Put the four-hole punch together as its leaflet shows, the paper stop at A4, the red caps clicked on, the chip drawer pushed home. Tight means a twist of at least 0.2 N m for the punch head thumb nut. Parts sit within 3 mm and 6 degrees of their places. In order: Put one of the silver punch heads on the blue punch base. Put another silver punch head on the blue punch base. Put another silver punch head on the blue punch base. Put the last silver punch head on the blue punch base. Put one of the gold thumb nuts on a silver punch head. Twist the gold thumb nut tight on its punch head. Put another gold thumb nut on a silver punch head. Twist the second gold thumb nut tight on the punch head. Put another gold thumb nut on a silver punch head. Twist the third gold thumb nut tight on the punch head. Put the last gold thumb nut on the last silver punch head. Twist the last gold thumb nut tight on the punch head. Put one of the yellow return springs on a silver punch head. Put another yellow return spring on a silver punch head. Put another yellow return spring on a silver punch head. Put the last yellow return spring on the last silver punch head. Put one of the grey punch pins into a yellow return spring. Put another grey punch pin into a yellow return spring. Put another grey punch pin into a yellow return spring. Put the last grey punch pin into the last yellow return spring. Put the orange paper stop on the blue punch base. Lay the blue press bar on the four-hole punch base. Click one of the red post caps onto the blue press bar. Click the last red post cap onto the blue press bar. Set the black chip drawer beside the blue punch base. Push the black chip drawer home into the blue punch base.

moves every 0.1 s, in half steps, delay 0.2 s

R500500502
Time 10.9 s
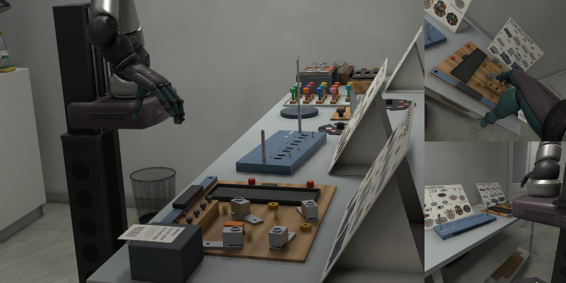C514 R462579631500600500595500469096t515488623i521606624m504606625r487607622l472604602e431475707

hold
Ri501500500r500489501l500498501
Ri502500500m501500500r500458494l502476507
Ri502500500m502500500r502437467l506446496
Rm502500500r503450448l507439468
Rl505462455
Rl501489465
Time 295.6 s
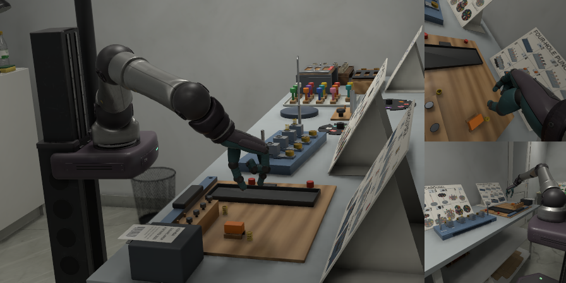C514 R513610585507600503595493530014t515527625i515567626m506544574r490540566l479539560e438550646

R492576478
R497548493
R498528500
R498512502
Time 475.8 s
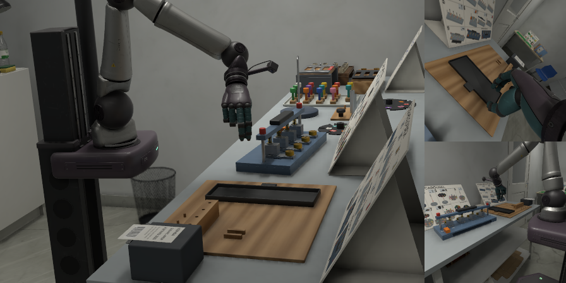C514 R517602665500600490490490401033t515523624i524571625m506572625r490540566l479539559e439507704

R537606461504524499500
R514616482
R503602496
R498576500
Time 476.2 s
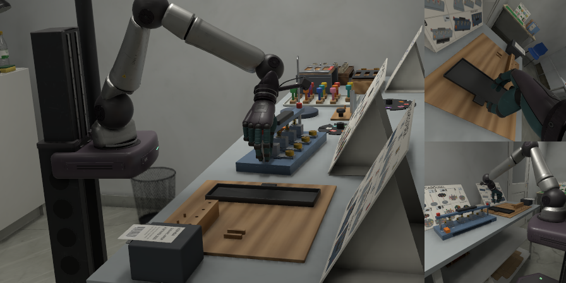C514 R528615654498600497466497406034t515522624i524571625m506572625r490540566l479539559e458519688

R498546502
R498524502
R498510500
hold
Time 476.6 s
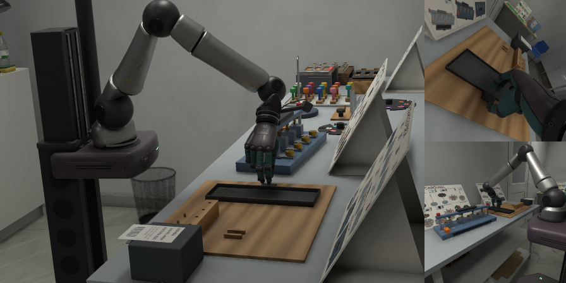C514 R528628654498600497466496406034t515522624i524571625m506571625r490540566l479539559e464524684

R498502500
hold
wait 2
R500508500
R500516500
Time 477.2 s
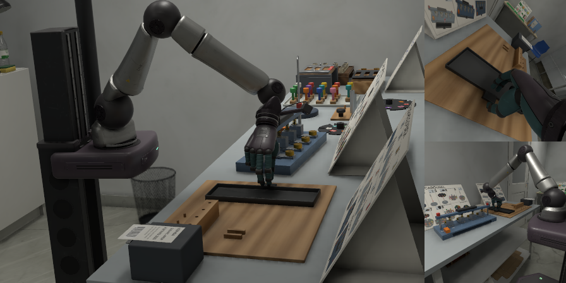C514 R528629654499600497466496406034t515522624i524571625m506571625r490540566l479539559e465525683

R500522500
R500522502500500498500
hold
hold
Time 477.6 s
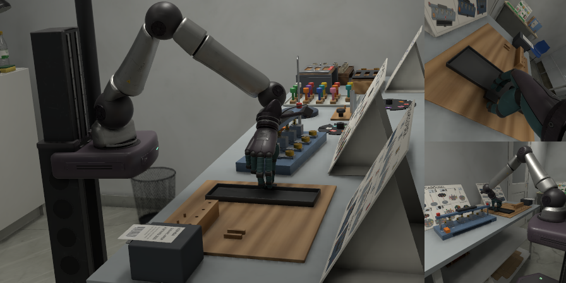C514 R528632653498600497466496406034t515522624i524571625m506572625r490540566l479539559e466526683

R498502500
hold
Rm500500501
Ri500501501
Rt500505500i500497500m500496500
Ri500496500m500496500
Ri500495500m500495500
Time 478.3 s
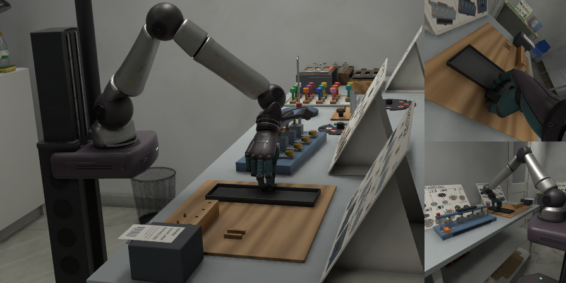C514 R528633653499600496466496406034t515522624i524570625m506571625r490540566l479539559e467527683

R498502502t500504500m500496500
Rt500504500i500495500m500496500
Rt500499500i500494500m500495500
Ri500494500m500496500
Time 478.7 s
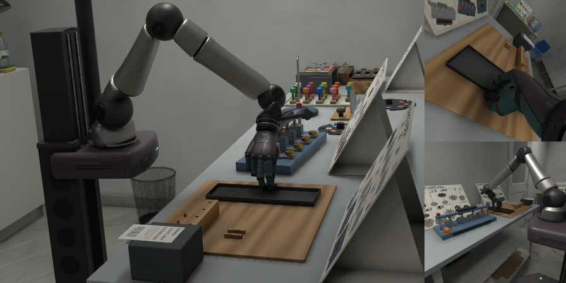C514 R528633653499600496466496406025t515527625i524567626m506565625r490540566l479539559e467527683

Ri500493500m500495500
Ri500493500m500501500
Ri500492499
Ri500492499
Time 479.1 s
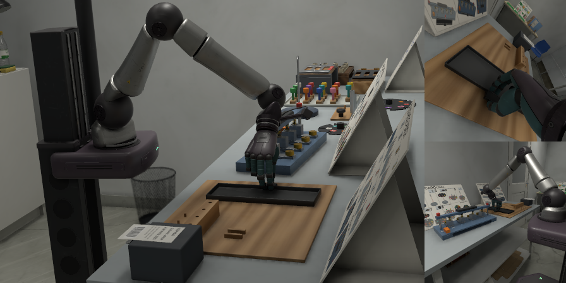C514 R528632653499600496466496406022t515524625i524562626m506561625r490540566l479539559e467527683

Rt500508498i499495498m500497499r500500499
Rt501520495i498492497m500491497r500500497l500500498
Rt502531490i497487495m499487495l500500497
R498494502t503532489i497484494m499488495r500500497
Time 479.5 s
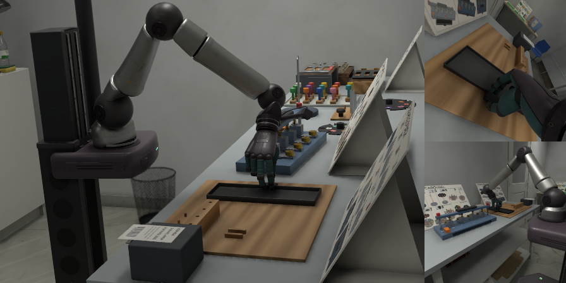C514 R528632653499600496466496406021t515524625i524558626m506561625r490540566l479539559e467527683

R498478500t503532488i496483493r500500497l501501497
R498448500m500488494r500500497
R498412500r500500497l501501498
R497380505500498500500t504530489m500487493r500500497l500500498
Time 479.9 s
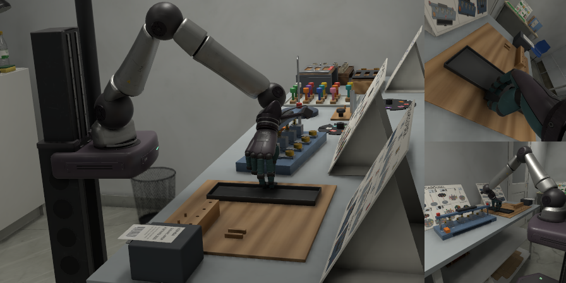C514 R529631654499600497466497406017t515527624i524558626m505559625r490540562l479540556e466526683

R495358515500494500500
R488358540500484500500m499486493r500501497l500500498
R478374575500472500500
R470408606498460500500
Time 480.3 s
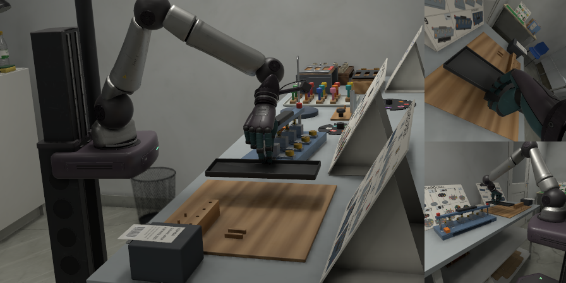C514 R528612655499600497468497405017t515527624i523559626m507559625r490540559l479540553e459520687

R466444628498452500500r500501499l500501499
R464474636496448499500
R463490639498446500500
R463498639498446500500r499501499l500501499
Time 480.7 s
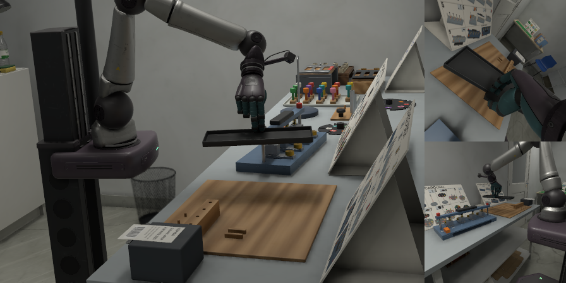C514 R524597672501600496490496401017t515527624i523559626m506559625r490541557l478541552e445510699

R463498639498446500500
R462500637498446500500
R462498637498448500500
R462498637498448500500
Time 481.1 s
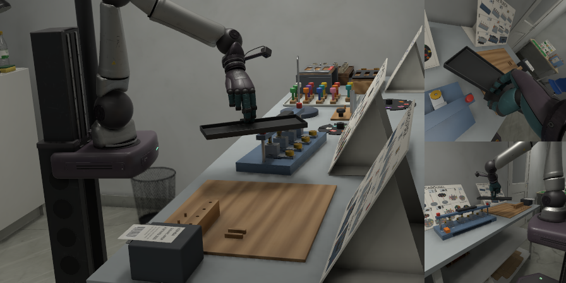C514 R518597695502600495521495402017t515527624i523559626m506559625r490542556l478542551e433505711

R464498637498446500500
R464498637498446500500
R464498637500446500500
R464498637500448500500
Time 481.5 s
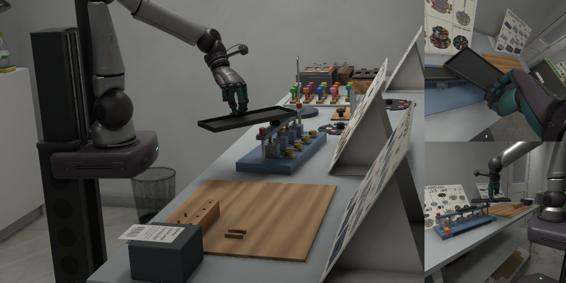C514 R512597718504600494549493413017t515527624i523559626m506559625r490542556l478542551e421503722

R464500636500448500500
R464512636498448500500
R465534632498448500500
R471564612500456500500
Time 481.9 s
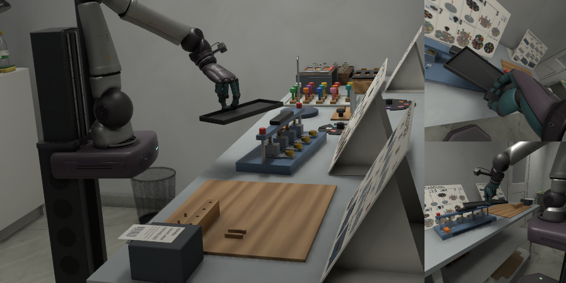C514 R506597742506600495573493432017t515527624i523559626m506559625r490542556l478542551e412504727

R478600579500468500500e663504442
R488622549502480500500e704520452
R493634523e708540480
R496626511e681550505
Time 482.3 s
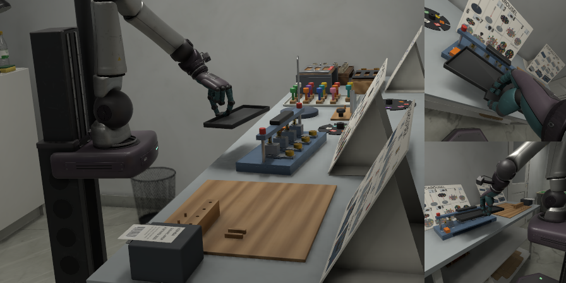C514 R502608759507600496587492451017t515527624i523559626m506559625r490542556l478542551e425503720

R498602502500498498500e638550516
R496572499e592540519
R498542498e552526513
R496522497
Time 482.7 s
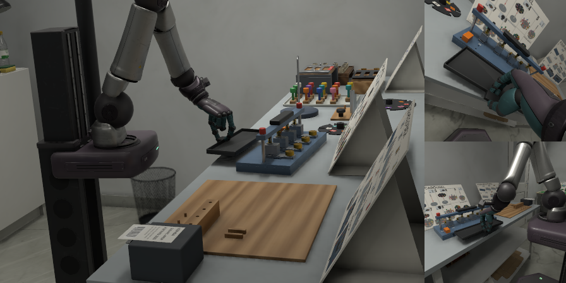C514 R502628762507600496589492454017t515527624i523559626m506559625r490542556l478542551e456510718

R498508498t505530489m499485492r500501500
hold
R498500500
hold
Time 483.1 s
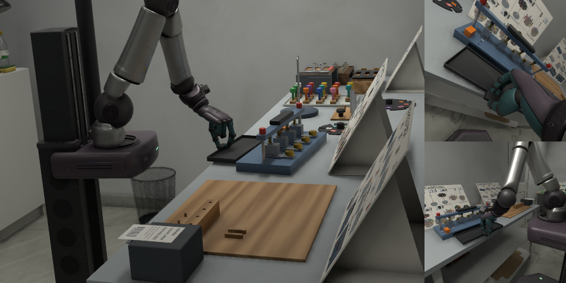C514 R501633761507600496589492454017t515527624i523559626m507559625r490543556l478542551e463514720

hold
R498498498
hold
hold
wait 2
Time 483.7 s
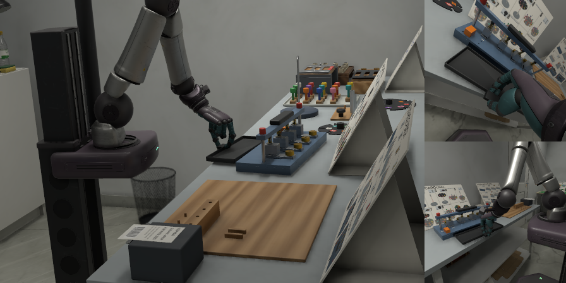C514 R502633761507600496589492454017t516527624i523559626m507559625r490543556l478542551e463514720

R498498498
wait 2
R506496491500500498500
R513496486501500496500i498484493
R515496487
R512498492
R507498495
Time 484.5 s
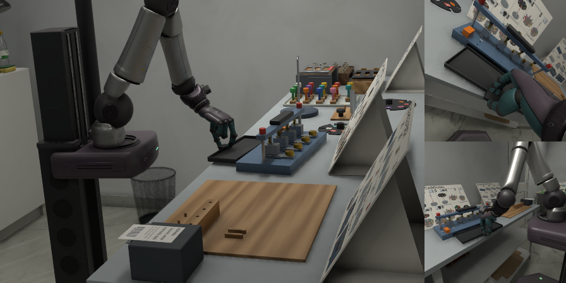C514 R503633760508600496589491454017t516527624i525559626m507559625r490543556l478542551e463514720

R507498495
R507498493
R509498494
R511498494
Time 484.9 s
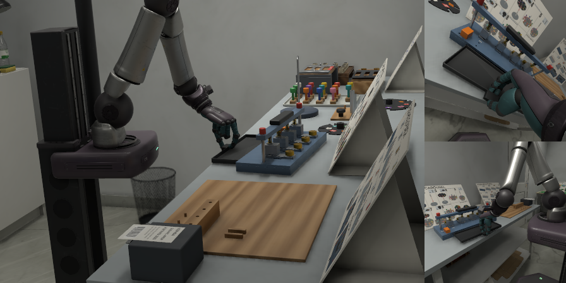C514 R505633759508600497588491454017t516527624i526558626m507559625r490543556l478542551e463514719

R513498495
R516496493500498498500
R518496490500498498500i496486495m498485492
R522496484500496498500
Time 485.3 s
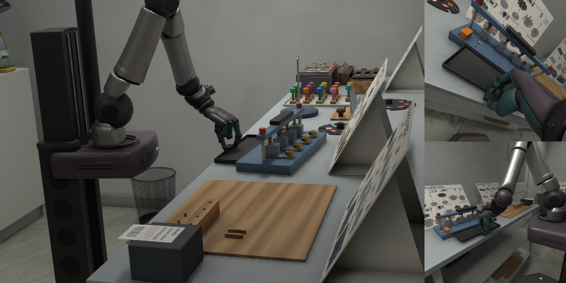C514 R506633759508600497589491455017t516526624i526557625m507558624r490543556l478542551e463514718

R522496480500496498500i496489496m498488493
R520494482t505535488i497491496m498491494
Rt503538487i497489495m499495497
Rm500497499
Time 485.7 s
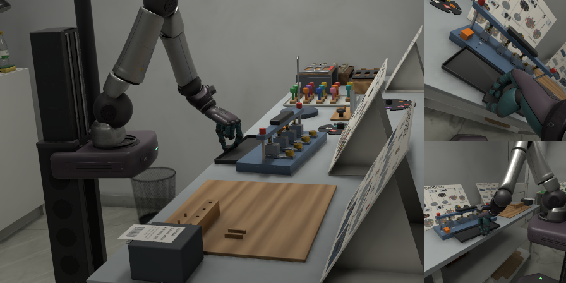C514 R508633758508600498590492457018t516519625i523552624m506551621r490543556l478542551e463514717

hold
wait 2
R502498492
R491496496498500498500
R481496502498502498500
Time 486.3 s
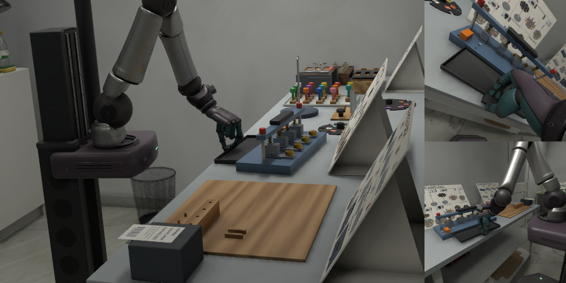C514 R508633758508600498590492458017t517517625i523550623m506549620r490543556l478542551e462513717

R472496508500504500500
R468498516500506500500t502535488i497488494m499492496
R470500516500506500500t502529491i497489495
R477498514500504500500m499487493l500500501
